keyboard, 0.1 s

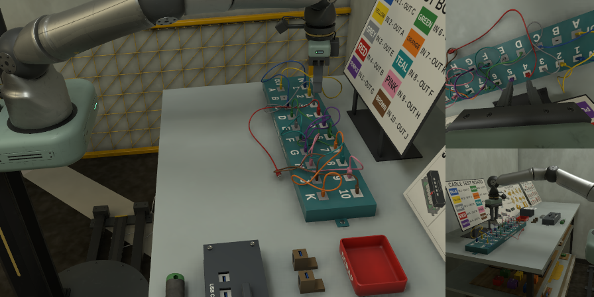R 203 523 1053, 2 100 1, 15 -1 99, 28. Camera 656, -3 55 83, 100 5 0

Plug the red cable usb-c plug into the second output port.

> a12 r4 s14 e8
